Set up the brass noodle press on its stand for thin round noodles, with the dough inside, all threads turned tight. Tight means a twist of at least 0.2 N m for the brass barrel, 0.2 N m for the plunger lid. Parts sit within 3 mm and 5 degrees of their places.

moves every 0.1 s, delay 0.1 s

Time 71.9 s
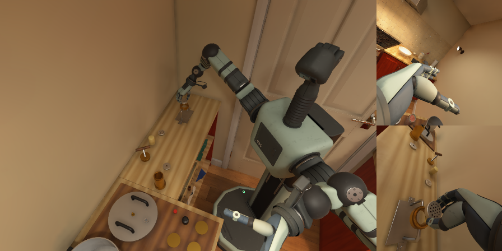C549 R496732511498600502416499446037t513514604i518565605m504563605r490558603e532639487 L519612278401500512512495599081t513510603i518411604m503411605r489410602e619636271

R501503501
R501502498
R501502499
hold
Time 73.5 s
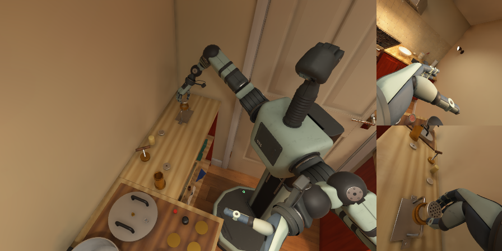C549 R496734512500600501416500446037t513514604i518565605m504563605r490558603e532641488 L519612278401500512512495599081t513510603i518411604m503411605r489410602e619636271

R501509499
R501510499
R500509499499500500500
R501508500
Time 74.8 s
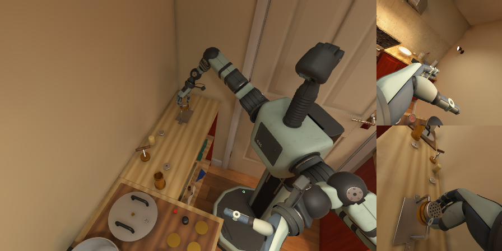C549 R496740511500600498417499444039t513513605i518565606m503563605r490558603e533646492 L519612278401500512512495599081t513510603i518411604m503411605r489410602e619636271

Ri500501500m500501500r500502500
R501498500501499500500t500499500i500501500m500501500
R501498500t500497500i500503500m500503500r500504500
Rt500494500i500506500m500507500r500508500
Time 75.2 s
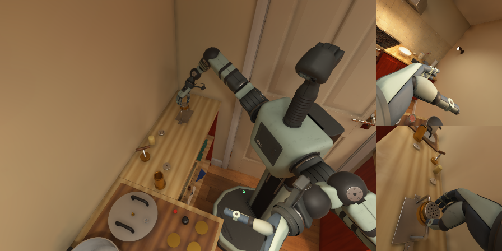C549 R496740511500600499418500443042t513512605i518567606m503565605r490561603e533646491 L519612278401500512512495599081t513510603i518411604m503411605r489410602e619636271

Rt500493500i500507500m500509500r500513500
hold
Rm500503500
R501498499i499501500m500501500r500503499
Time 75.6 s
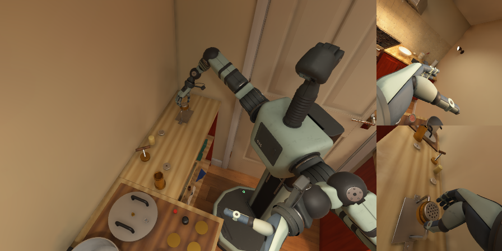C549 R496740511500600499418500443056t513505605i518574606m503573605r490573603e533645491 L519612278401500512512495599081t513510603i518411604m503411605r489410602e619636271

R501492498500499501500t500496500i499504500m500504500r500505499
R500485494501499502500t500493500i500507500m500508500r500508500
R497482478505497506500t500490500i500510500m500510500r500510500
R493482460508495511500
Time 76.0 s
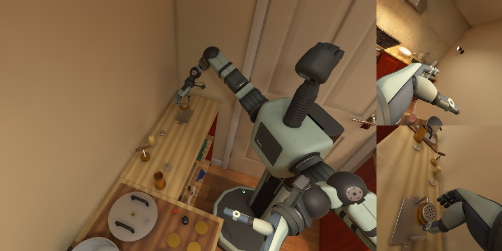C549 R495736509498600500419498442067t512500605i518579606m503579605r489580602e531640487 L519612278401500512512495599081t513510603i518411604m503411605r489410602e619636271

R491485446509494513500
R489490440508493514500
R489494439505493513500
R489497440502493511500
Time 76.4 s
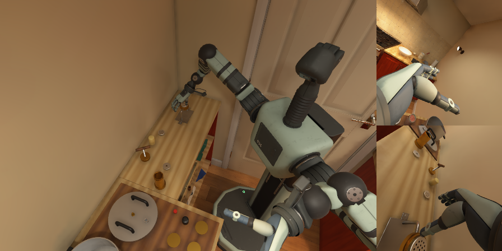C549 R490731486478597512426491434078t512494605i518585606m503584605r489585602e524631472 L519612278401500512512495599081t513510603i518411604m503411605r489410602e619636271

R489498442500492509500
R488498441498492507500
R487499442497492504500
R486500440496492502500
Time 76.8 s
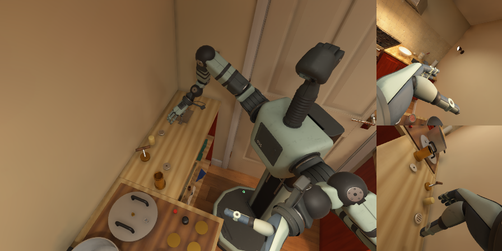C549 R484730461466594508435483426078t512494605i518585606m503584605r489585602e521629462 L519612278401500512512495599081t513510603i518411604m503411605r489410602e619636271

R487500440496492501500
R487500441496492501500
R487501443496492499500
R486501442496492497500
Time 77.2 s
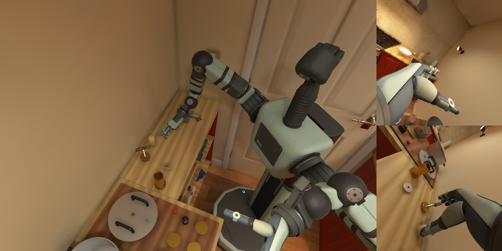C549 R476731432465594498445478419078t512494605i518585606m503584605r489585602e517629449 L519612278401500512512495599081t513510603i518411604m503411605r489410602e619636271

R486501442498493494500
R486502441499493491500
R485502440501493489500
R485503442502493487500
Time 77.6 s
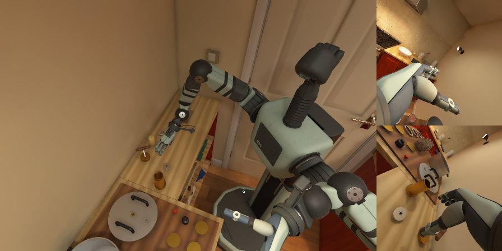C549 R470732406477597493452483414078t512494605i518585606m503584605r489585602e516629430 L519612278401500512512495599081t513510603i518411604m503411605r489410602e619636271

R487503447504494486500
R488504454505495486500
R491504466504496489500
R494504478502497493500
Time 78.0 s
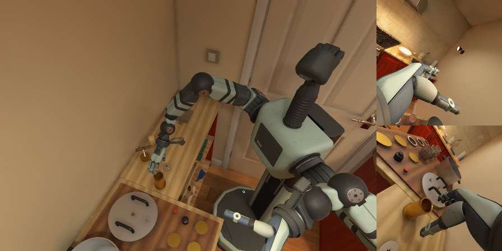C549 R465734387495600498457496410078t512494605i518585606m503584605r489585602e515634418 L519612277401500512512495599081t513510603i518411604m503411605r489410602e619636271

R497502490501499497500
R500501498
R501500501500500500500
hold
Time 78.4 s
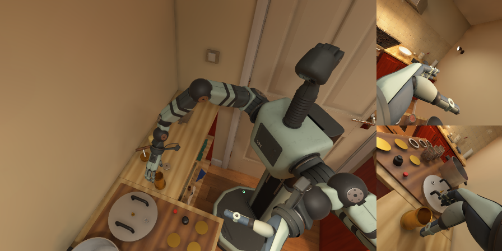C549 R464735383500600500458500409078t512494605i518585606m503584605r489585602e515636417 L519612278401500512512495599081t513510603i518411604m503411605r489410602e619636271

hold
hold
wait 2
R501499503
hold
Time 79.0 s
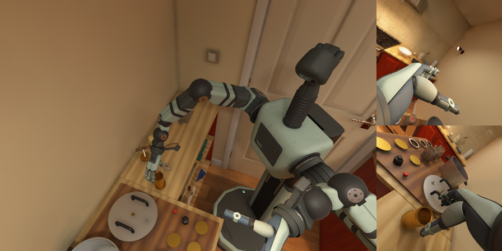C549 R464735383500600500458500409078t512494605i518585606m503584605r489585602e515636417 L519612277401500512512495599081t513510603i518411604m503411605r489410602e619636271

hold
R500500502
hold
Rm500499500r500499500
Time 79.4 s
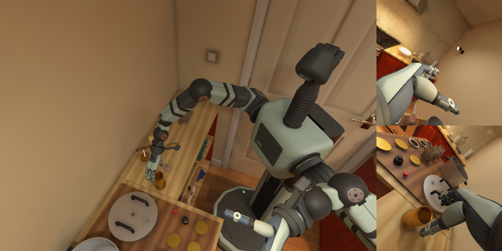C549 R464735384500600500458500409078t512494605i518585606m503584605r489585602e515636417 L519612278401500512512495599081t513510603i518411604m503411605r489410602e619636271

R502508502t500504500i500497500m500496500r500495500
R502519503t500507500i500493500m500492500r500492500
R501526503500499500500t500510500i500491500m500490500r500490500
R501526503t500510500i500490500m500489500r500489500
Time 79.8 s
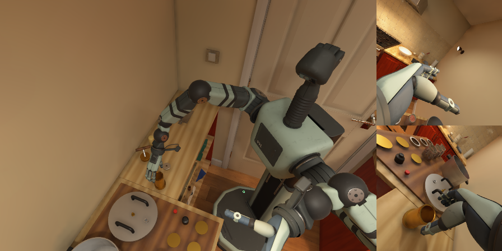C549 R464742384500600500459500409064t513501605i518578606m503577605r489577602e512641417 L519612277401500512512495599081t513510603i518411604m503411605r489410602e619636271

R501520502t500510500i500490500m500489500r500489500
R501512502t500510500i500490500m500489500r500489500
R501504501t500509500i500491500m500489500r500489500
R501501501t500497500i500493500m500495500r500495500
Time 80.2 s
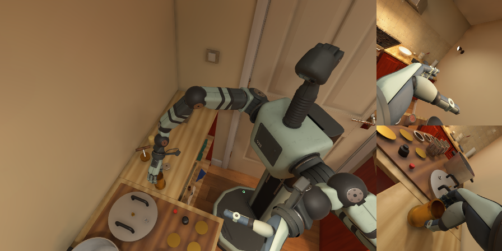C549 R464748385500600500459500409044t512510605i518568606m503565605r490565602e510645417 L519612278401500512512495599081t513510603i518411604m503411605r489410602e619636271

Rt501511498i500494499m500498499
Rt503530492i500485496m500493497
Rt505545483i499477493m500489496
Rt505543483i499475493m501488496
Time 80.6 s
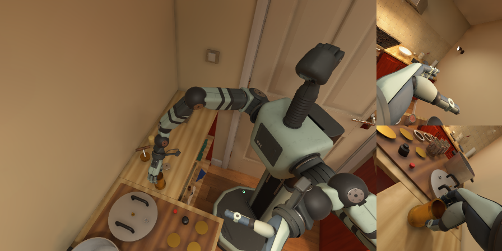C549 R464749385500600500459500409040t512513604i518566605m503564605r489561602e510646417 L519612278401500512512495599081t513510603i518411604m503411605r489410602e619636271

Rt506544481i499471491m501484495r500498500
Ri499470491m501483495r500496500
R501499500
R501494500
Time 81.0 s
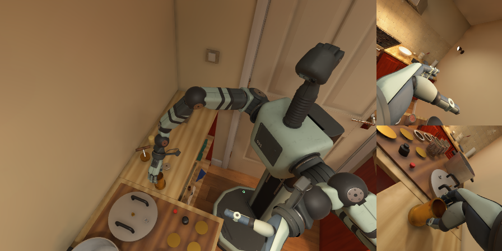C549 R464748385500600500459500409039t512514604i518566605m503563605r490558602e510646417 L519612278401500512512495599081t513510603i518411604m503411605r489410602e619636271

R501488501
R503480510498502504500
R507474521496503509500
R512471537495504513500t503541483i500472492m501485495
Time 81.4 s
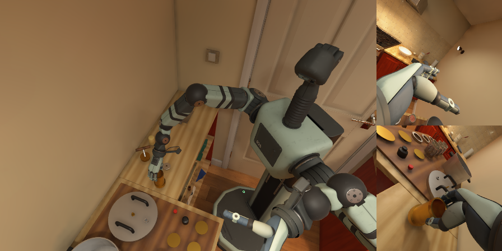C549 R465742388494600497457495410039t514514604i517567605m502563605r490557602e513639419 L519612277401500512512495599081t513510603i518411604m503411605r489410602e619636271

R515474549495505515500t503539485i500473493m501486496
R516478556496506514500t502537486i499474493
R515481558497507513500t503536487i498475493m501487496
R515483558499507511500t503534488i498476494
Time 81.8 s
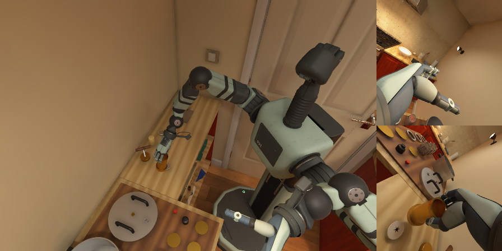C549 R471732411473596493452480415039t513514604i519567605m502563605r490557602e515629434 L519612278401500512512495599081t513510603i518411604m503411605r489410602e619636271

R516484557501506508500t502533489
R516484556502506505500
R516485556503506503500t503539485i498473492m501486495
R515485557504506501500t504541483i498472492m502485495e513491526
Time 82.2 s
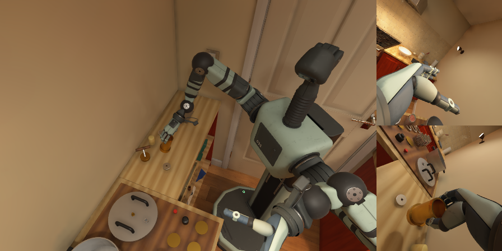C549 R477726435464593499445478419039t513514604i519567605m502563605r490557602e520625451 L519612278401500512512495599081t513510603i518411604m503411605r489410602e619636271

R515486556504507500500t504542483i498471492e514491521
R515486556504507499500t504542482i499471491
R515487557504507498500
R514487557503507496500
